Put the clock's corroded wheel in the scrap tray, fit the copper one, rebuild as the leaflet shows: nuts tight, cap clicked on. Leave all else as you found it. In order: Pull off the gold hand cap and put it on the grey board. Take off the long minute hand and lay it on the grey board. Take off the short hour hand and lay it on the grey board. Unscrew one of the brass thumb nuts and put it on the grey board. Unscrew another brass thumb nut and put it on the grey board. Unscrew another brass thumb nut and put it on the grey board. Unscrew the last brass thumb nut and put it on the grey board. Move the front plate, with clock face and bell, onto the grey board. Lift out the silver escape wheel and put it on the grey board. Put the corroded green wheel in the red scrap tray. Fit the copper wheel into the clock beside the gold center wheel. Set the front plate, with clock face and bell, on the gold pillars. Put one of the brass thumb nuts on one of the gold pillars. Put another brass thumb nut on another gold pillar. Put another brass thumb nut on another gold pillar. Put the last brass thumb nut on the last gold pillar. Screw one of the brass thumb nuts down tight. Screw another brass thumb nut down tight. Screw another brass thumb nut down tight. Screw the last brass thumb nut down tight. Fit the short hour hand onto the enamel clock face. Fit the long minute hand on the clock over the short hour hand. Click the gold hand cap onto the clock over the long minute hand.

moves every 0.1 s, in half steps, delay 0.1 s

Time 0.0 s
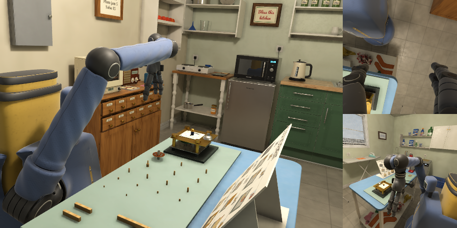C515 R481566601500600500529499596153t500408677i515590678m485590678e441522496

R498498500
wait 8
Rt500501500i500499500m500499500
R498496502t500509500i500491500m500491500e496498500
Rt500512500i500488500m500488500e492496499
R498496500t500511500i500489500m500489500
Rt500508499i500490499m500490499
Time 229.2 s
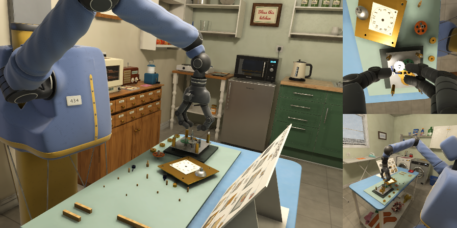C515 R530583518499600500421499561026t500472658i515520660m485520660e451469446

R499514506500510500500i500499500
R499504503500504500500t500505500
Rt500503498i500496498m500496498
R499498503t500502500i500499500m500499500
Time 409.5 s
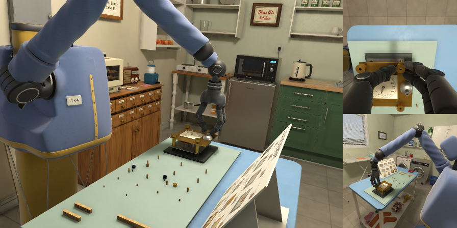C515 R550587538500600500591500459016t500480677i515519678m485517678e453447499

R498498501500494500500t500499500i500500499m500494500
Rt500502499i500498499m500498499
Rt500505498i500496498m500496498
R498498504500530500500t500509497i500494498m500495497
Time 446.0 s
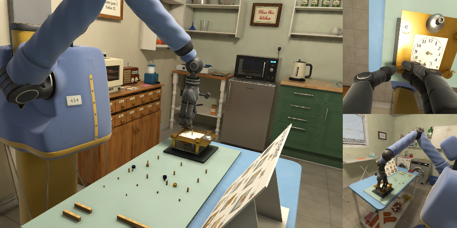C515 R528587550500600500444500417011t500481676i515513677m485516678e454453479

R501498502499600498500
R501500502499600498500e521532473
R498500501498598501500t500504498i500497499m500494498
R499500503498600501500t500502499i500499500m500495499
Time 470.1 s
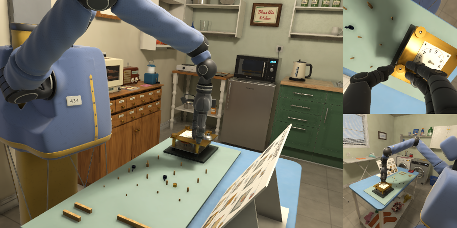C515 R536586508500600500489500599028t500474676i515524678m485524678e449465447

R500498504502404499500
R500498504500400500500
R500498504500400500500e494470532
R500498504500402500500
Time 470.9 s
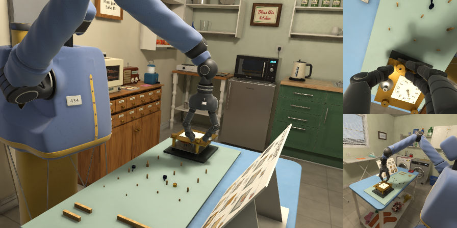C515 R536586508499600500400499505028t500474676i515524678m485524678e445454458

R499498506500398500500
R498498504502398499500e491472541
R497498502502398499500
R497496502502396499500
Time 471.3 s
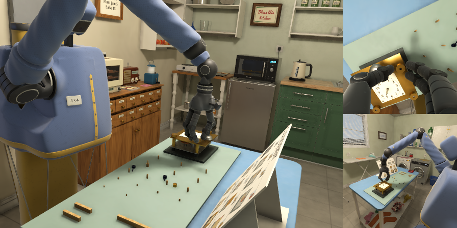C515 R536586508499600499426499433028t500474676i515524678m485524678e443447468

R499498503502398499500e493476545
R499498503500396500500
R498496504500394500500
R497498502502392499500
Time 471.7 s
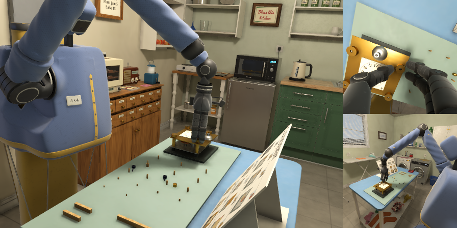C515 R536586509500600499494499400028t500474676i515524678m485524678e440441478

R497500499503390501500
R498502501500392500500t500504500i500495500m500495500e498486553
R499502503502392499500
R497502502502402499500t500504500m500495500e500490549
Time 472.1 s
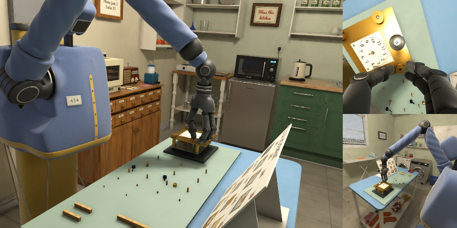C515 R536587509501600500576499435022t500477676i515521678m485521678e438436492

R497500499500440500500t500504500i500495500m500495500
R498498501500480500500t500504500i500495500m500495500
Rt500504500i500495500m500498500
Rt500501500i500499499m500498499
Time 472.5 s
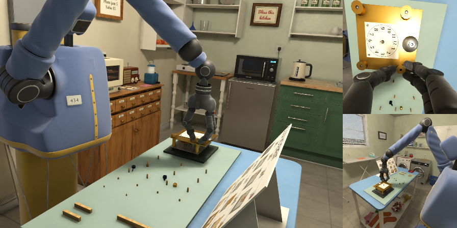C515 R535587508501600500591499458015t500480677i515517679m485518679e438435496

R499498503t500503498i500497498m500497498
Rt500505498m500496498
R499500503i500496499m500495499
Ri500496499
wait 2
R500500504500544500500e507514462
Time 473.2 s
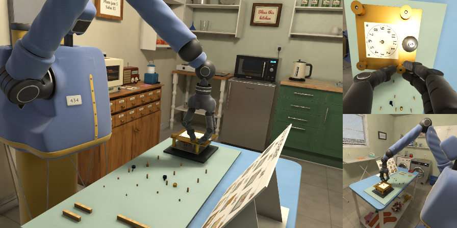C515 R535587508501600500590499457014t500480676i515517678m485517678e438435496

R500498504498588501500
R499498503498604501500t500505498i500496499m500495498
R500498504497604499500t500506498i500496499m500494498
R500498504499604498500t500507498
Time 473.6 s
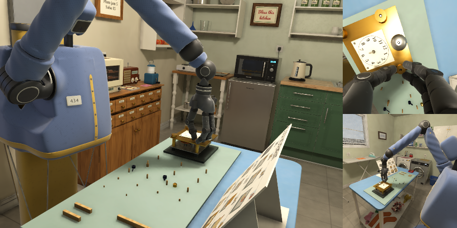C515 R536587508500600500549500413013t500481676i515516678m485516678e440439484

R500498504500604500500
R499498503498604501500i500495498
R501498502498604501500
R501498502498604501500
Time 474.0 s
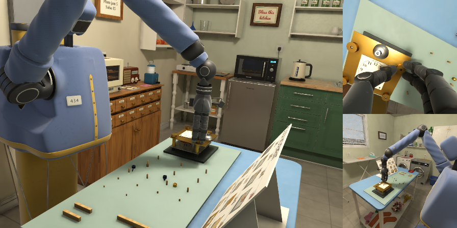C515 R536587509500600500472500404013t500481676i515516678m485516678e442445472

R499498503498604501500e517530459
R499498503497604499500
R499498503497606499500
R498498501498604501500e516536462
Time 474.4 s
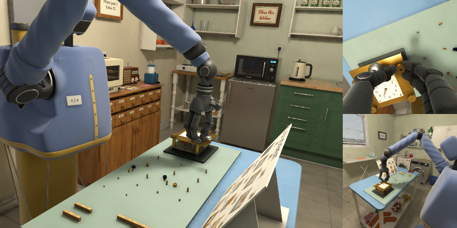C515 R536587508500600500418500443013t500481676i515516678m485516678e444449465

R498498501498604501500
R499498503498602501500
R498498501498602501500e515536467
R498498501500600500500
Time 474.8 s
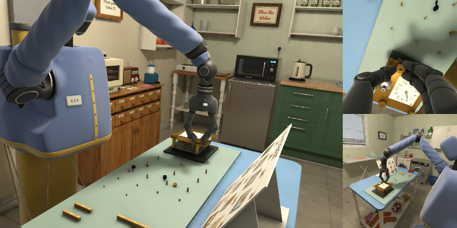C515 R536587508500600500402500518013t500481676i515516678m485516678e446457456

R498498504498600501500
R498498504498602501500e513534473
R498498504498600501500
R498498504500600500500
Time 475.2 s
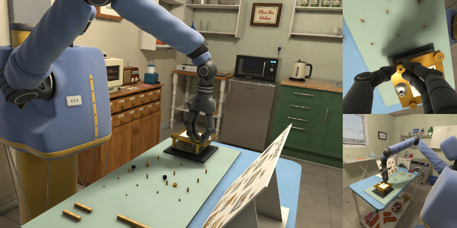C515 R536587508500600500441499581013t500481676i515515677m485515678e448464449

R498498504500600500500t500508497i500497499e512536474
R498498504498600501500
R498498504498600501500
R498498504500598500500e511532479
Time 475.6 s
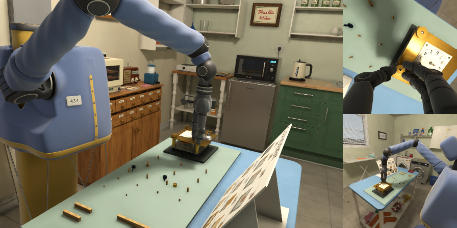C515 R536587508500600501521500598013t500481676i515515677m485515678e451473442

R498498504500600500500
R499496506498598501500
R499498506498596501500t500505498i500497499m500496498e513532487
R499498506499594498500t500502500i500499500m500499500
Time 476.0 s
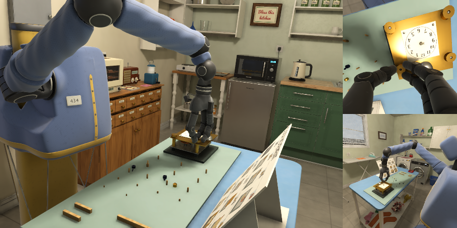C515 R535587508500600501576500565012t500481676i515516678m485516678e452478439

R499498506499594498500t500499500i500501500m500501500e509526487
R500496504500564500500t500498500i500503500m500502500
R500494504500518500500t500497500i500504500m500503500e498488508
R499494503500470500500t500496500i500505500m500504500e488460522
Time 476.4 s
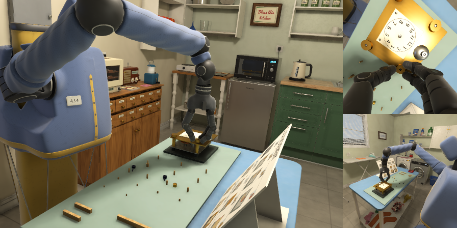C515 R535587508501600501600499508016t500479677i515517678m485517679e454482436

R498494501500434500500t500495500i500505501m500507500e486456523
R498494501500416500500t500497500i500504501m500505500
R500496500500406500500i500503500e492474517
R501498502500402500500
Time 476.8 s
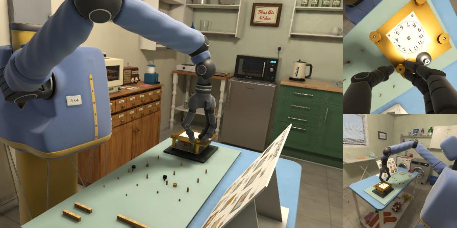C515 R535586508500600500589500546026t500474677i515522678m485523678e451474441

R501498502500402500500e491472520
R501498502500402500500
R501496502501406502500e497488511
R501498502501412502500
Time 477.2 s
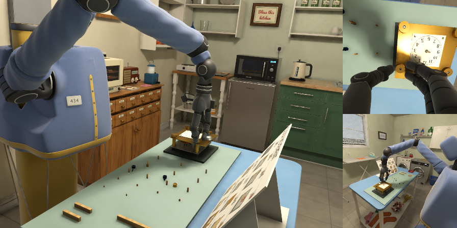C515 R535586508500600500526500597027t500474677i515524678m485524679e449467446

R501498502502414499500
R500498504502410499500e493474523
R500498504500404500500
R500496504500400500500
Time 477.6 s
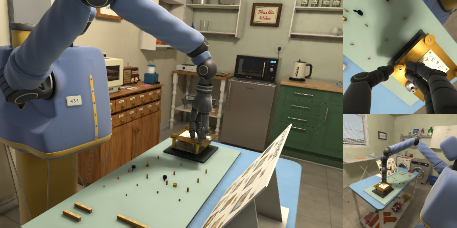C515 R536586508499600501468499595027t500474677i515524678m485524679e448463449

R501498502502398499500e491470531
R501498502502398499500
R500498504500398500500
R499498506500396500500e492470540
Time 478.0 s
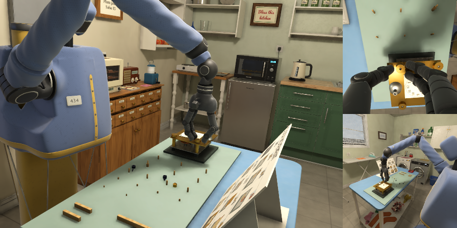C515 R536586508499600500407499538028t500474677i515524678m485524679e446454458

R499498506502396499500
R498496504502396499500e490470540
R498496501502396499500
R498498504500396500500
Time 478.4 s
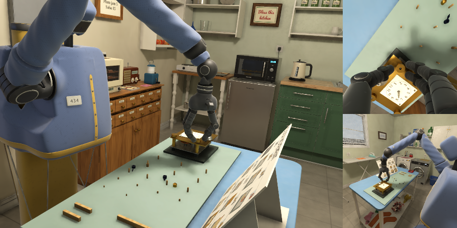C515 R536586508499600500404499471028t500474677i515524678m485524679e443449465

R499498503500396500500e493476545
R499498503502398499500
R498498504502396499500e491476546
R497498502502396499500
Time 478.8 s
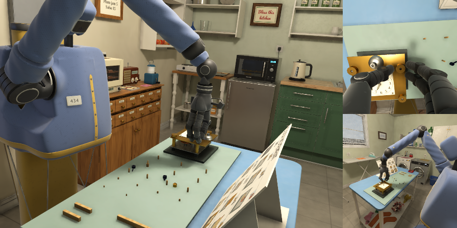C515 R536586509500600499453499412028t500474677i515524678m485524679e441443475

R497498502500394500500
R498498501501394502500e495482553
R498500501503392501500
R498502501502392499500t500506499i500495500m500494499
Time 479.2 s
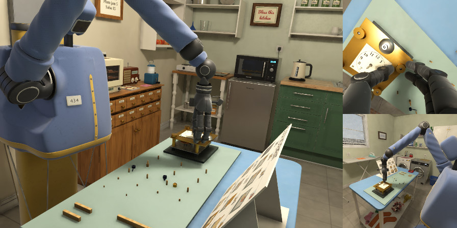C515 R536586509500600500540500409028t500474677i515524678m485524679e439437490

R497502502502392499500
R498502501500412500500t500505500m500494500e502494548
R498500501500454500500t500504500i500495500m500495500
Rt500504500i500495500m500501500
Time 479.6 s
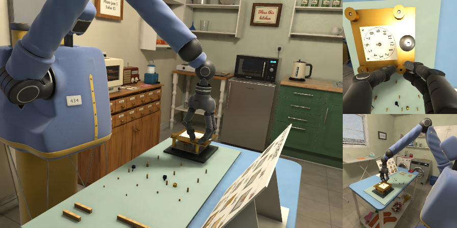C515 R535587508500600500588499452018t500479676i515520678m485519678e438435498

Rt500499500m500501500
Rt500502499i500499499m500497499
R499498503500520500500t500505498i500497498m500494498e508510464
R500498504500560500500t500504499i500499499m500496499e513522419
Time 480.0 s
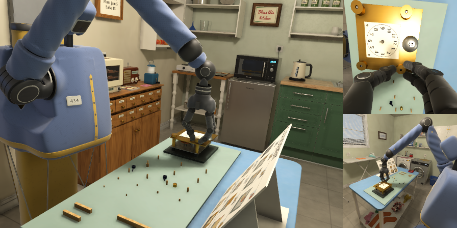C515 R535587508500600500590500457016t500480677i515518678m485519678e438435499

R501498502500592500500t500504499i500497499m500496499e515528410
R501498502497604499500t500504499m500495499
R500498504497606499500t500506498i500496499
R500498504498606501500m500496499
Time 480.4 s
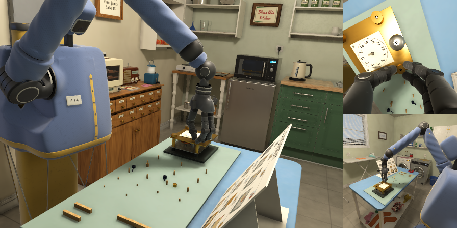C515 R535587508500600500551500414014t500481676i515517678m485517678e440439483

R501498502498604501500t500507497i500496498m500495498
R501498502498604501500i500495498
R501498502497604499500t500508497m500494498e514530455
R501498502497606499500
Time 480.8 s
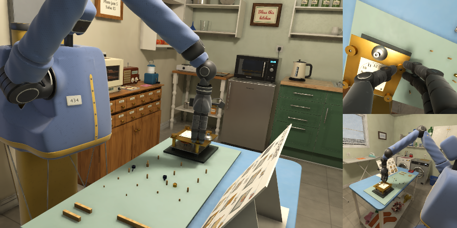C515 R536587509500600500466500406013t500481676i515517677m485516678e443446469

R499496503498606501500
R500498500498604501500e513534461
R500498500498604501500
R498496501497604499500
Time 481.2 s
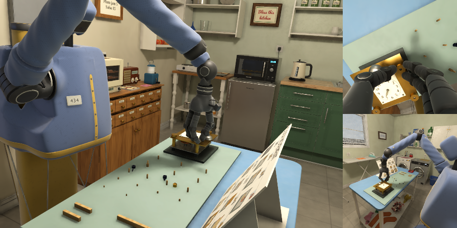C515 R536587508500600500409500458013t500481676i515516677m485516678e445453460

R498498501497604499500e515534464
R498498501498602501500
R498498501500600500500e514534470
R497498502500600500500
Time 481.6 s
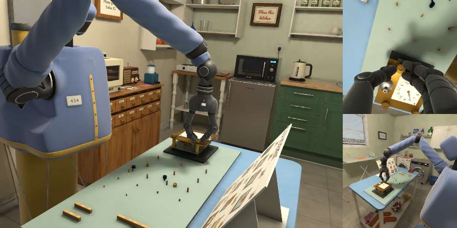C515 R536587508500600500406500534012t500481676i515516677m485516678e447460452

R497496502498600501500
R498498504498600501500e516536476
R498498504498600501500
R498498504500598500500
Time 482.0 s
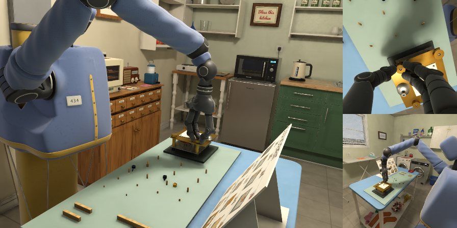C515 R536587508500600500447500585012t500481676i515516677m485516678e449466447

R498496504500600500500e511534476
R498496504498600501500
R499498506498600501500
R499498506500600500500e512532481
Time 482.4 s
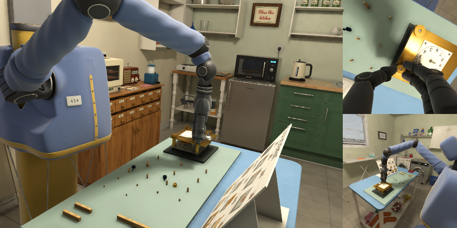C515 R536587507500600500519500598012t500482676i515516677m485516678e451473442

R499498506500598500500
R499498506500596500500
R499498506500596500500t500504499i500498500m500497499e510530486
R499498506498596501500t500501500i500500501m500499500
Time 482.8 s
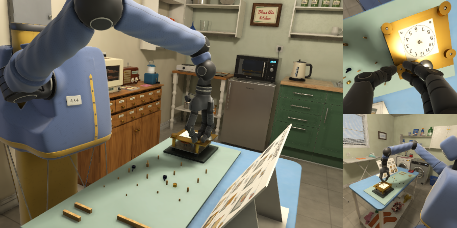C515 R535587508500600501580499560012t500482676i515516677m485516678e453480437

R500498507497584499500t500499500i500502500m500502500
R500498504499544498500t500497500i500503500m500503500e502504499
R499496503500500500500t500496500i500505500m500504500e491472513
R499494503500456500500t500495500i500506500m500507500e485458521
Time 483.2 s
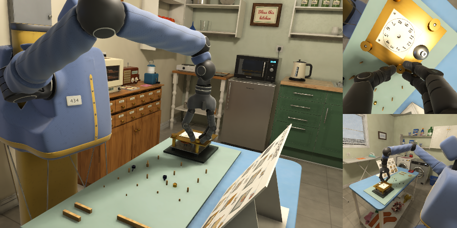C515 R535587508501600500600499509017t500479677i515518677m485518678e454480437

R499494503500426500500i500505500
R498494501501410502500e490472514
R500496500501404502500
R501498502502402499500e492472517
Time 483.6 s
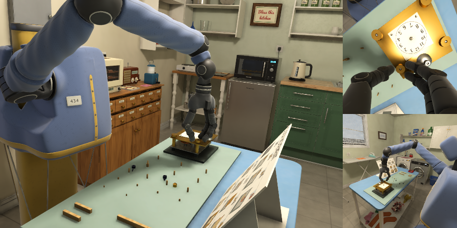C515 R535586508500600500580500560027t500475677i515523678m485524678e451473442

R501498502502402499500
R501496502500404500500
R501498502500408500500
R501498502500414500500
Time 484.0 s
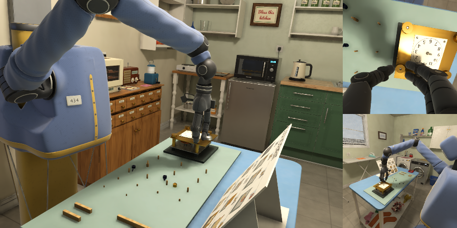C515 R536586508500600500519500598027t500474677i515523678m485524678e449467446

R501498502500412500500
R500498504500406500500
R500498504500402500500
R500496504502400499500e492472529
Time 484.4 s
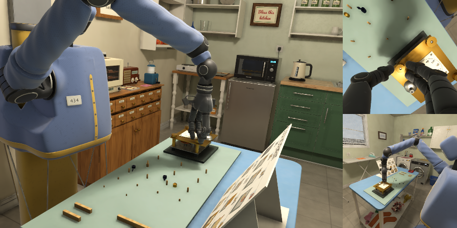C515 R536586508499600500453500588027t500474677i515523678m485524678e448462450

R499498503502400499500
R499498503500400500500e492470536
R499498503500398500500
R500496504500398500500e491470539
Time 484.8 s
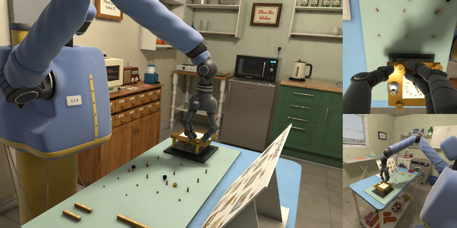C515 R536586508499600500409499540027t500474677i515523678m485524678e446457456

R499498503501396502500
R498498504502396499500e492470540
R499498503502396499500
R498498504502396499500
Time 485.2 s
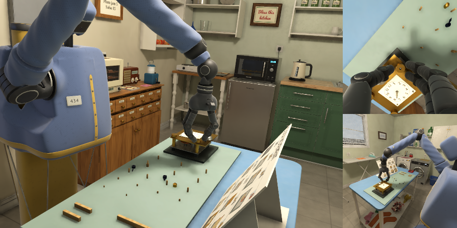C515 R536586508499600499406499465027t500474677i515523678m485524678e444449465

R499498506502398499500e492476543
R498498504502396499500
R498496504500396500500
R498496501500396500500
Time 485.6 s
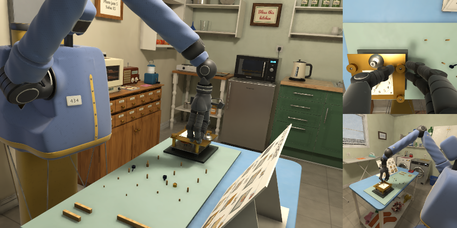C515 R536586509500600500459500409027t500474677i515523678m485524678e441443475

R497498502503394501500e493480549
R497500502503392501500
R498500501502392499500t500502500m500498500
R498502501502390499500t500505500i500496501m500495500
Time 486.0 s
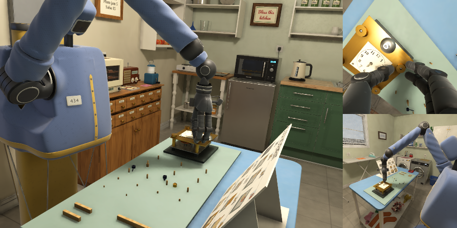C515 R535586509500600500546500411027t500474677i515523678m485524678e439437489

R498502501500394500500t500505500
R498502501500424500500t500505500i500496500m500495500
R498500501500468500500t500505500i500494500m500495500
Rt500505500i500494500m500499500
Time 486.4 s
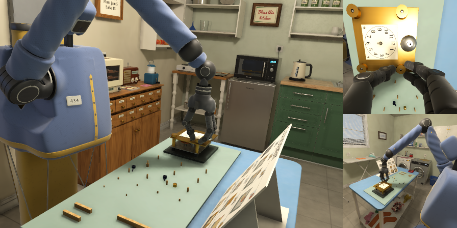C515 R535587508500600500589500455018t500479677i515520678m485520678e438435496

Rt500500499
Rt500503499i500498499m500498499
R499498503500532500500t500506497i500497497m500495498
R500498504500574500500t500507498i500497498e509516447
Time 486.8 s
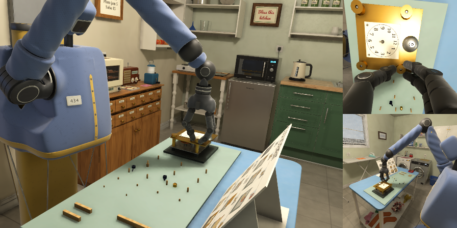C515 R535587508500600500591500458015t500480677i515517679m485519678e438435496

R501498502499600498500m500495499
R501498502497604499500t500507498i500496499m500495499
R502496503498604501500t500508497i500495498m500494498
R501498502498604501500m500495498
